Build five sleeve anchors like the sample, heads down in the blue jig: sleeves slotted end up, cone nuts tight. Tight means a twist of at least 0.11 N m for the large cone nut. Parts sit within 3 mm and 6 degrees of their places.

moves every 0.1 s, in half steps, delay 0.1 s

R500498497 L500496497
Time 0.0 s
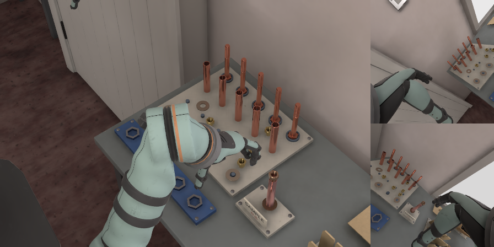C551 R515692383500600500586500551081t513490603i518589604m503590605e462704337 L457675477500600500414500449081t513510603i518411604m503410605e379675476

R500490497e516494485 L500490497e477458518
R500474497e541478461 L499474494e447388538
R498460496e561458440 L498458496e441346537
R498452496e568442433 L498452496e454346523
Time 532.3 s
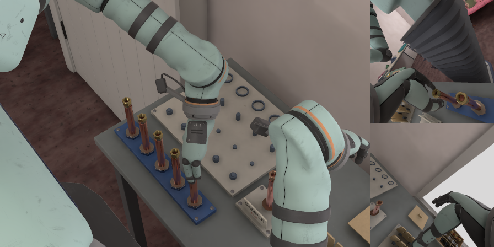C551 R554680373500600500580500560081t513490603i518589604m503590605e527686305 L501719401500600501501499600016t513481605i513441605m506463562e447640451

L499500498501404497500e492438514
L498496497499422498500
L495492491496442500500e477500508
L497494490497448499500e433568512
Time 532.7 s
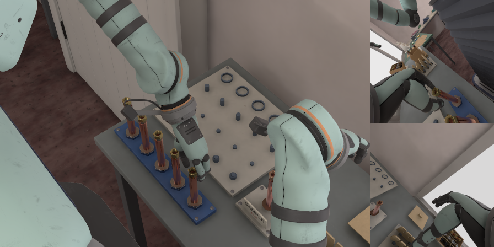C551 R554680373500600500580500560081t513490603i518589604m503590605e527686305 L501719402500600501437499578016t513481605i513441605m506463562e444629455

L499498498501446497500e427586504
L498498501502430499500
L498498501502410499500
L501498502501398497500
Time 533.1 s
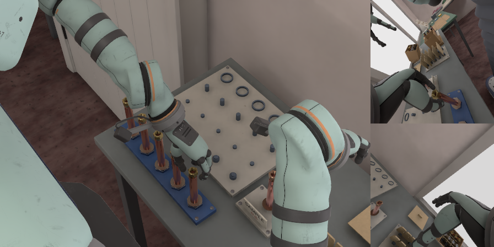C551 R554680373500600500580500560081t513490603i518589604m503590605e527686305 L501719401499600500410499544016t513481605i513441605m506463562e430645455

L502496499501396497500
L501496497502396499500
L501498497503396501500e521602422
L501498497503396501500
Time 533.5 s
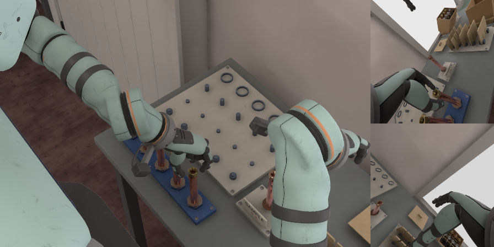C551 R554680373500600500580500560081t513490603i518589604m503590605e527686305 L501718401500600499405500468016t513481605i513441605m506463562e424668445

L500496496503400501500
L497498495503418501500
L497498495503438501500
L497498495503460501500e503544407
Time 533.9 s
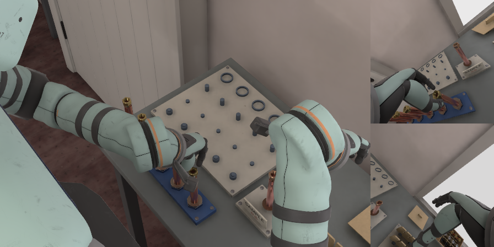C551 R554680373500600500580500560081t513490603i518589604m503590605e527686305 L501718401500600499450499414016t513481605i513441605m506463562e427689421

L498500497503478501500
hold
hold
L497498499
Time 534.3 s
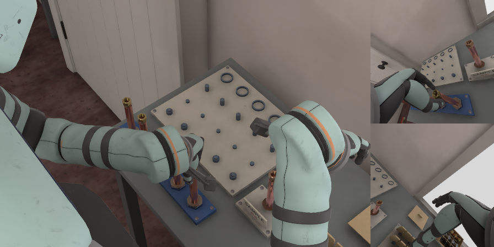C551 R554680372500600500580500560081t513490603i518589604m503590605e527686305 L501718401500600500468500405016t513481605i513441605m506463562e428695408

hold
Lt500497500i500501500
Lt500495500i500504500e497504490
L497498499500502500500
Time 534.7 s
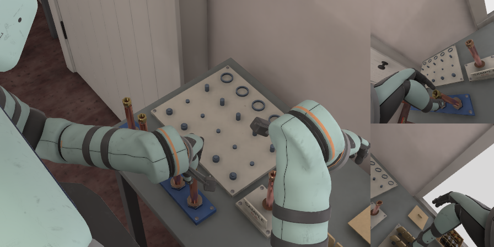C551 R554680372500600500580500560081t513490603i518589604m503590605e527686305 L501718401500600500468500405015t513480605i513441605m506463562e428695408

Lt499495500i500504500e497504495
L499498498500504500500t499496500i500504500
L499498498500504500500t499495500i500504500
L497496499500504500500t500495500i500504500
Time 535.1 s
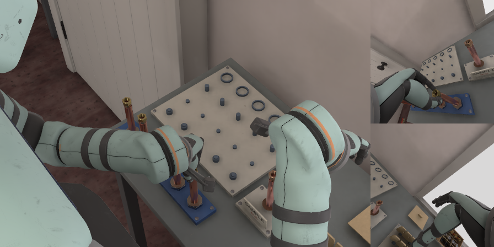C551 R554680372500600500580500560081t513490603i518589604m503590605e527686305 L501719401500600500466500406008t513475605i513445605m506463562e427696407

L497496499500508500500t500499500i500501500
L497498499500514500500t501494498i501506498
L500498500500530500500t501490496i502511496m500500497
L500498500500544500500t501486495i502513495
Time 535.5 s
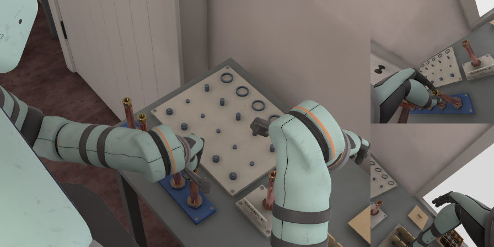C551 R554680372500600500580500560081t513490603i518589604m503590605e527686305 L501719401500600500460500408006t513473605i513447605m506463562e426695410

L498496501500544500500
L497496499500540500500i502512496m500500497
L497496499498536501500
L499496498497532499500m500500497
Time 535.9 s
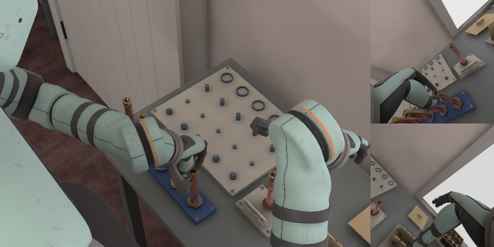C551 R554680373500600500580500560081t513490603i518589604m503590605e527686305 L501719401500600501434501425004t513472604i513448605m506463559e425687426

L499496498499520498500
hold
Lm500500498
hold
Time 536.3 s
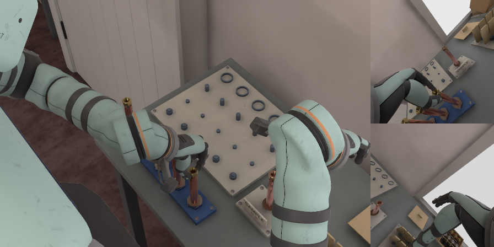C551 R554680373500600500580500560081t513490603i518589604m503590605e527686305 L501719401500600500423500436004t514472604i513448605m506463555e424682432

Lt499485495i502515495m500500498
Lt500476490i504523490m500499498
L499496498500504500500t501472487i505526487e505490509
L499496498500510500500i505527487
L499496498500518500500
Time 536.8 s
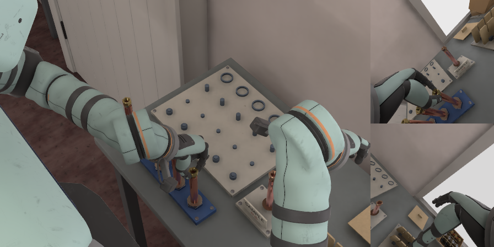C551 R554680373500600500580500560081t513490603i518589604m503590605e527686305 L501719401500600500422500438004t513471604i514448605m506462553e424681433

L499496498500522500500
L497496499500524500500
L497496499500526500500
L499496498500528500500
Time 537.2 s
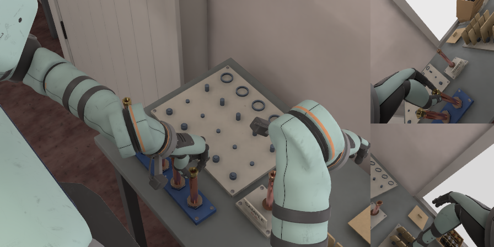C551 R554680373500600500580500560081t513490603i518589604m503590605e527686305 L501719401500600500413500451003t514471604i513448605m506462553e423677438

L499496498500526500500
L500496500500524500500
L499496498500522500500
L499496498500520500500e502474520
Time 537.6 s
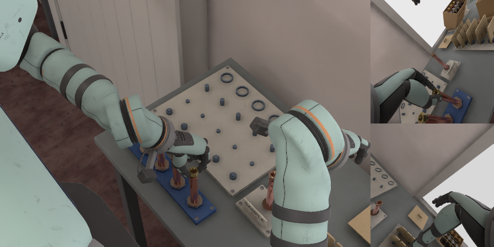C551 R554680373500600500580500560081t513490603i518589604m503590605e527686305 L501719401500600501405501469004t515471604i513448605m506462553e423671443

L499496498498516501500
L499496498498514501500
L499496498500512500500
L499496498500510500500
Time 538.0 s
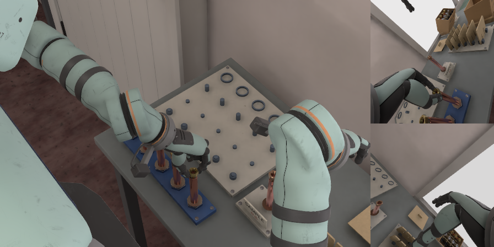C551 R554680373500600500580500560081t513490603i518589604m503590605e527686305 L501719401500600500402500480003t516471604i513448605m506462553e423667446

L499496498500506500500
L499496498500504500500t497473487i505527486
L498496497500504500500
hold
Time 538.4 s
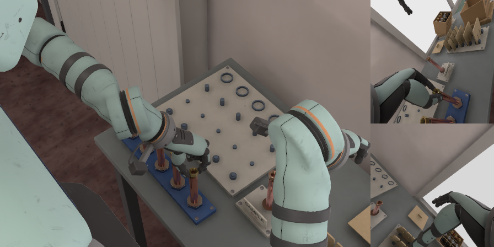C551 R554680373500600500580500560081t513490603i518589604m503590605e527686305 L501719401500600500401500484003t516471604i513448605m506462553e422666447

L499496498500502500500
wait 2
Lt496473487i505528486
hold
L501496497
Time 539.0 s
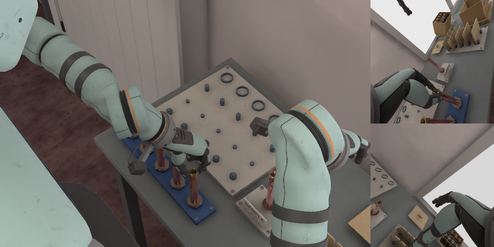C551 R554680373500600500580500560081t513490603i518589604m503590605e527686305 L501719401500600500401500485003t516471604i513448605m506462553e422665447

hold
hold
L498496497500504500500
L498496497500506500500t495473487
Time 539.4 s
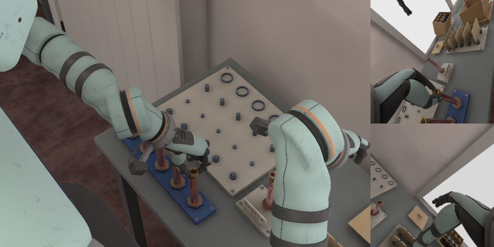C551 R554680373500600500580500560081t513490603i518589604m503590605e527686305 L501719401500600500401500486003t516471604i513448605m506462553e423665447

hold
hold
L499496498500504500500
L499496498500506500500
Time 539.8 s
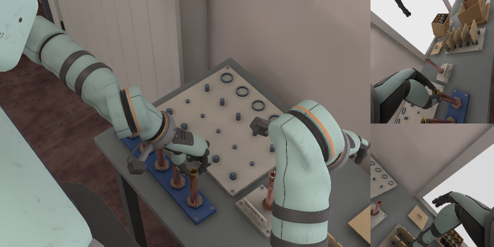C551 R554680373500600500580500560081t513490603i518589604m503590605e527686305 L501719401500600500401500488003t514471604i513448605m506462553e422665447

hold
hold
L499496498500504500500
L499496498500506500500
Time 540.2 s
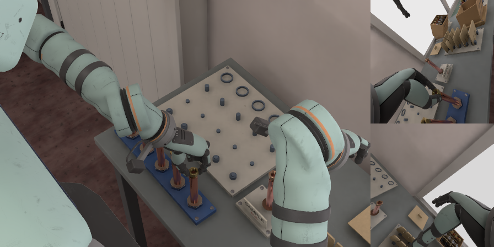C551 R554680373500600500580500560081t513490603i518589604m503590605e527686305 L501719401500600500401500490003t514471604i513448605m506462553e422664448

hold
hold
L499496498500504500500
L499496498500506500500
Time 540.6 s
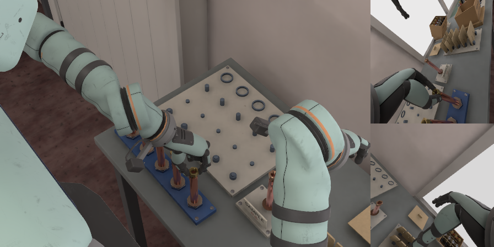C551 R554680373500600500580500560081t513490603i518589604m503590605e527686305 L501719401500600500400500492004t514471604i513448605m506462553e422664448

hold
hold
L499496498500500500500t498480492i504522490
L498496497500498500500t498493498i501508498
L498496497500494500500t500501500i500499500
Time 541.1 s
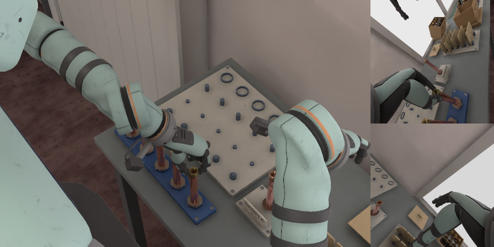C551 R554680373500600500580500560081t513490603i518589604m503590605e527686305 L501719401500600500400500494004t514471604i513448605m506462553e422663449

L499496498500492500500t500501500
L499494498500492500500t500501500i501498500
L499494498500492500500t500502500i501498500
L499490498t499507500i500495500m500500501
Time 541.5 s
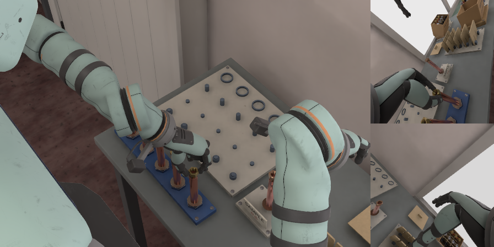C551 R554680373500600500580500560081t513490603i518589604m503590605e527686305 L501718401500600500401500488007t514474605i513445605m506462553e422665448

L499486498t499509500i500494500m500501505
L499486498t499506500i500496500m500500505
L499488498i499499500m500500505
Lm499500505
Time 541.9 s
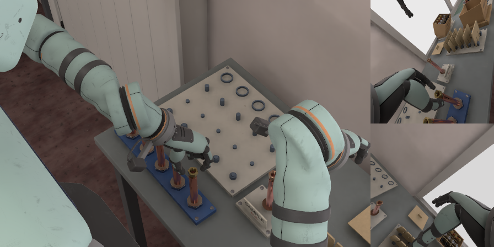C551 R554680373500600500580500560081t513490603i518589604m503590605e527686305 L501716401500600500401500486017t513481605i513440605m506463557e423664448

Li500501500
Lm500500502
Lm500500501
L499496498t500502500i500498500m500500501
L499486498t500508500i500492500
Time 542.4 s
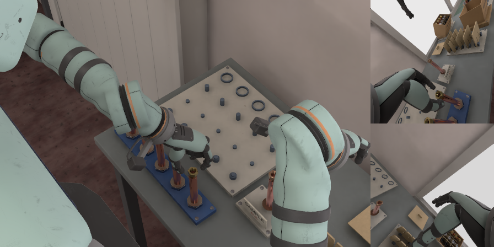C551 R554680373500600500580500560081t513490603i518589604m503590605e527686305 L501716401500600500401500486017t513481605i513440605m505463561e423664448

L499472498t500510500i500489500
L505450504
L511434512
L522432527e518448524
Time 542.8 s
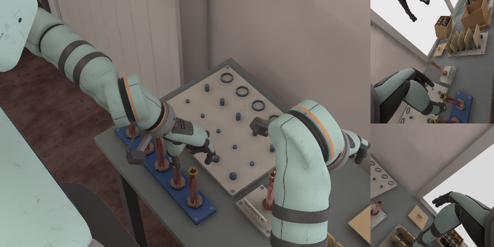C551 R554680373500600500580500560081t513490603i518589604m503590605e527686305 L501710402500600500401500486030t513490605i513431606m505463562e424661449

L531438540e517444522
L535446547e512450518
L535452547e511458515
L527466535e508470509
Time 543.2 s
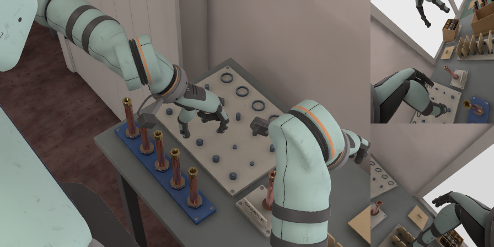C551 R554680373500600500580500560081t513490603i518589604m503590605e527686305 L508697410500600500401500486032t513491605i513429605m505463562e427650454

L516478521
L507488508
L500494500
hold
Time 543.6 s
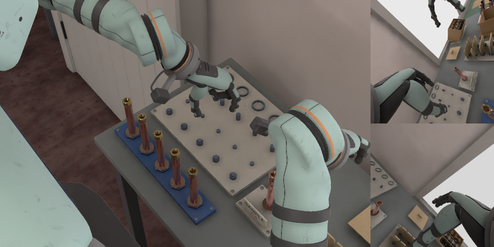C551 R554680373500600500580500560081t513490603i518589604m503590605e527686305 L512692415500600500401500486032t513491605i513429605m505463562e428646456

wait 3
L499498498
L499500498
hold
hold
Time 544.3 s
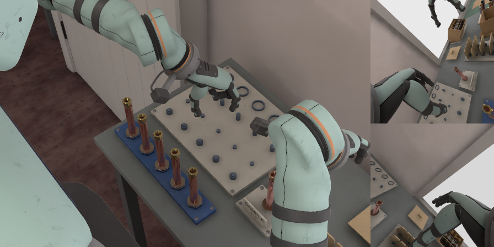C551 R554680373500600500580500560081t513490603i518589604m503590605e527686305 L512692415500600500401500486032t513491605i513429605m505463562e428646456

hold
hold
hold
hold
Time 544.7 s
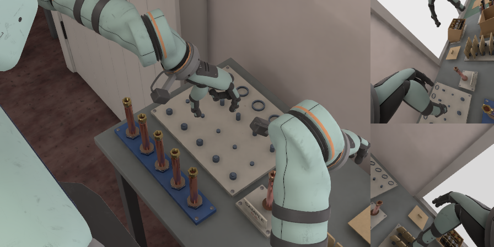C551 R554680373500600500580500560081t513490603i518589604m503590605e527686305 L512692415500600500401500486032t513491605i513429605m505463562e428646456

hold
hold
hold
hold
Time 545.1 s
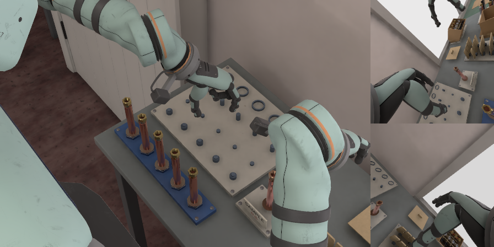C551 R554680373500600500580500560081t513490603i518589604m503590605e527686305 L512692415500600500401500486032t513491605i513429605m505463562e428646456

done
